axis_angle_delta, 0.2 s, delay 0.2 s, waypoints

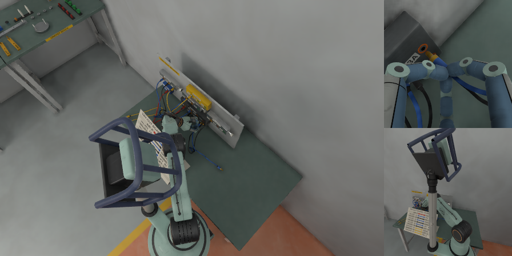R 477 419 860, 61 -40 -69, -79 -29 -53, 2, tips 0 -8 130, 9 1 134, -9 2 134. Base. Camera 2 -66 2278, 28 32 -90, 72 -69 -2

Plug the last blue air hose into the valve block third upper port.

position: 0.7 0.2 -0.2; rotation: 0.46 0.14 -0.88 2.1; gripper: 0.0; thumb: 0.0 0.2 -0.2; index: -1.4 -0.4 -1.0; middle: 1.5 -0.5 -1.1
base: 0.0 0.0 0.0
